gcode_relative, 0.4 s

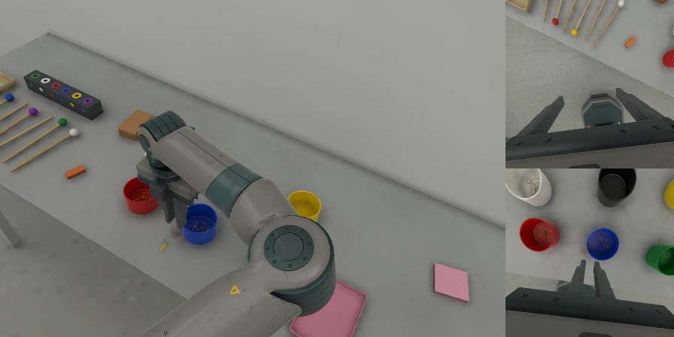R 568 -415 892, 1 0 -100, -53 -85 0, 20. L 643 80 1038, 0 0 -100, 0 -100 0, 128. Camera 54 -502 1630, 67 -10 -74, -7 -100 7

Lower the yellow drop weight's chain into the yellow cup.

T1 G91 G1 X-10.7 Y18.8 Z-12.9 A0.1 B0.1 C-1.3 S19.8
T2 G91 G1 X0.0 Y-0.1 Z0.0
